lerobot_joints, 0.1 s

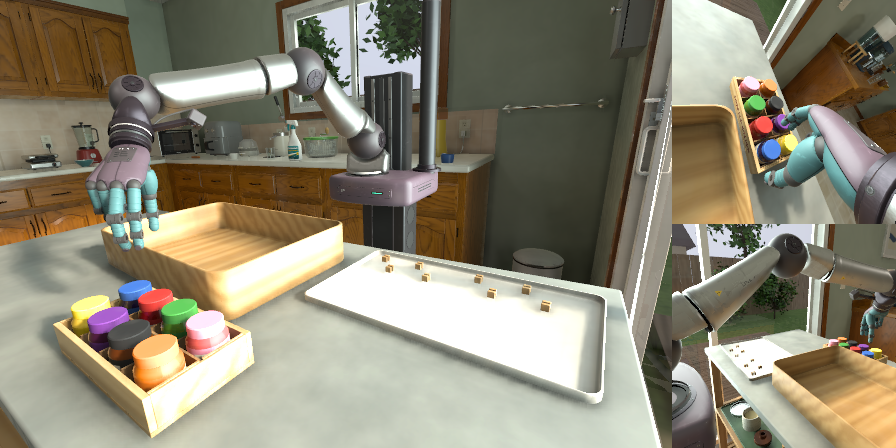R joints -3 62 -31 43 63 65 -74, 771 3 154, 1 0 -100, 71 70 1, 80, tips 15 -1 124, 24 94 125, 6 94 125, -10 41 63, -22 39 58. Torso joints 660. Base. Camera 1013 546 298, -78 -56 -27, -57 82 -5
{"j1.pos": -3.0, "j2.pos": 61.6, "j3.pos": -30.6, "j4.pos": 43.1, "j5.pos": 63.2, "j6.pos": 65.2, "j7.pos": -73.5, "grip.pos": 83, "thumb_x.pos": 15.0, "thumb_y.pos": -0.8, "thumb_z.pos": 124.0, "index_x.pos": 23.9, "index_y.pos": 94.1, "index_z.pos": 125.5, "middle_x.pos": 6.5, "middle_y.pos": 94.4, "middle_z.pos": 125.1, "ring_x.pos": -9.9, "ring_y.pos": 40.7, "ring_z.pos": 62.7, "little_x.pos": -21.7, "little_y.pos": 38.9, "little_z.pos": 58.1, "t1.pos": 660.4, "forward.pos": 0.0, "left.pos": 0.0, "turn_left.pos": 0.0}

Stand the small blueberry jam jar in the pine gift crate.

{"j1.pos": -5.5, "j2.pos": 54.9, "j3.pos": -31.7, "j4.pos": 52.7, "j5.pos": 63.0, "j6.pos": 65.0, "j7.pos": -76.6, "grip.pos": 83, "thumb_x.pos": 15.0, "thumb_y.pos": -0.9, "thumb_z.pos": 124.0, "index_x.pos": 23.8, "index_y.pos": 93.7, "index_z.pos": 125.1, "middle_x.pos": 6.5, "middle_y.pos": 94.6, "middle_z.pos": 125.1, "ring_x.pos": -9.9, "ring_y.pos": 40.7, "ring_z.pos": 63.9, "little_x.pos": -21.5, "little_y.pos": 39.0, "little_z.pos": 58.6, "t1.pos": 660.8, "forward.pos": 0.0, "left.pos": 0.0, "turn_left.pos": 0.0}
